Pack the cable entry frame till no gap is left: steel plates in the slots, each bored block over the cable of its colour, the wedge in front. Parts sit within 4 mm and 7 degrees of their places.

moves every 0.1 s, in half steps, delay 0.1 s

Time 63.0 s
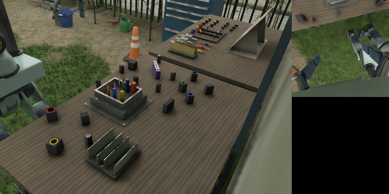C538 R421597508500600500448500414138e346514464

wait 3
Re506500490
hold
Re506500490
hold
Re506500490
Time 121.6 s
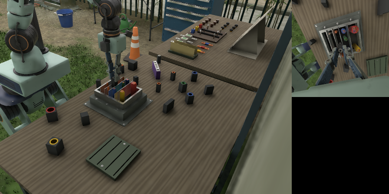C538 R476633451501600500582499443018e403518475

R500512500
R500512500
R500510500
R500508500
R500510500
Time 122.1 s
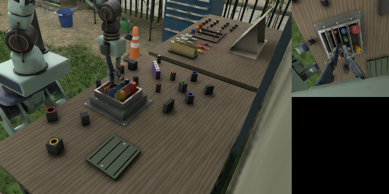C538 R476636451501600500583499443018e405518475

R500510500
R500510500
R500508500500500500510
R500504500500500500507
hold
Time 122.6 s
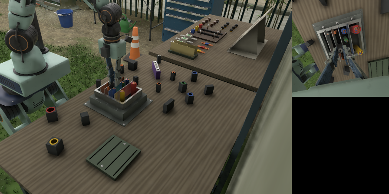C538 R476639451501600500583499444021e406519475

hold
hold
hold
R500488500
R502476501
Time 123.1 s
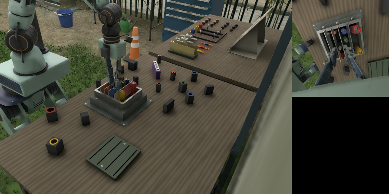C538 R476639451501600500583499444026e406518475

R509470505
R522470511500498500509
R546478523502496501500
R570488535502494501500
R586498544499490502500
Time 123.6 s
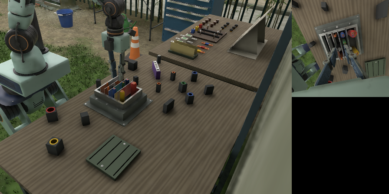C538 R483632455501600500584500445035e410520476

R593500547500488500500
R593500547500488500500
R595502546501488498500
R593510547501488498500
R590518545500488497500e570552522
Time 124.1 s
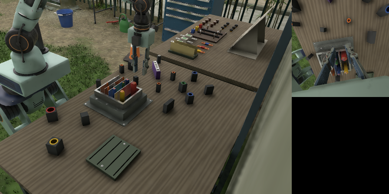C538 R508632467499600500589501455035e430531481

R581530540500488497500
R568540537501490498500
R547546522501492498500
R527546512500494497500
R512538505500496497500
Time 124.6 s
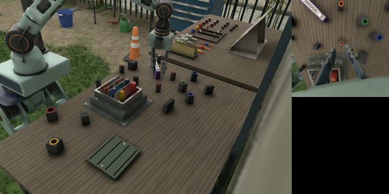C538 R526642476499600500593501463035e444544484

R503528503
R501516498
R500508500
R500504500
hold
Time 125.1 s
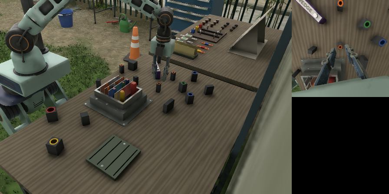C538 R527647477500600500593500464035e445545484

hold
hold
R500508500
R500518500
R500528500
R498530499
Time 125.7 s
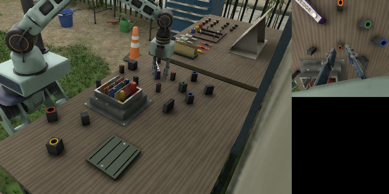C538 R527650477500600500593500464035e446546484

R500526500
R500518500
R500512500
R500506500
hold
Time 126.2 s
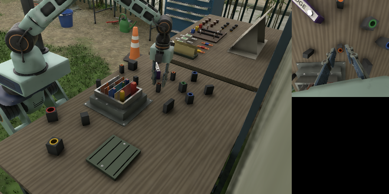C538 R527655477500600500593500464035e447548484

R500502500500498500465
hold
hold
hold
hold
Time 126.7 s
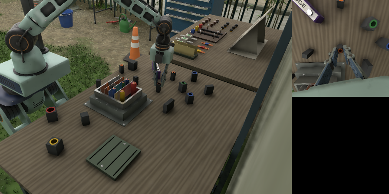C538 R527656477500600500594500465019e447548484

hold
hold
hold
R500488500
R500472500
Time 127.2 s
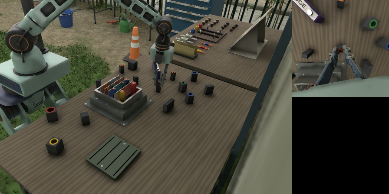C538 R527656477500600500594500465018e447548484

R498450499500502500500
R493430496
R482412493500504500500e467464501
R470404485500506500500
R453410481499506502500
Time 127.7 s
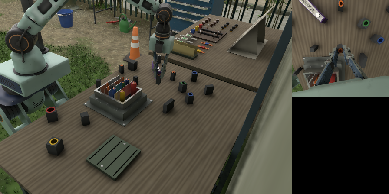C538 R525638476501600500593499463018e439539483

R436422470499508502500
R420442464500510503500
R411458459502510501500
R406478457500510503500
R401490456499510502500
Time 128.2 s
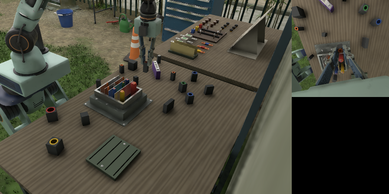C538 R508622468501600500590499456018e423526480

R404498456499510502500
R404500456500510503500
R407502458500510503500
R414506462499510502500
R431510468499508502500
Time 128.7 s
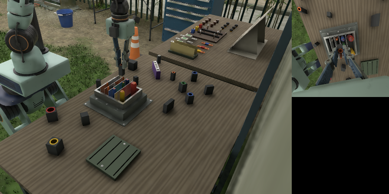C538 R481621456501600500585500448018e401517475

R448514477
R469516487499502502500
R485518493500502500500
R495514496
R498510499
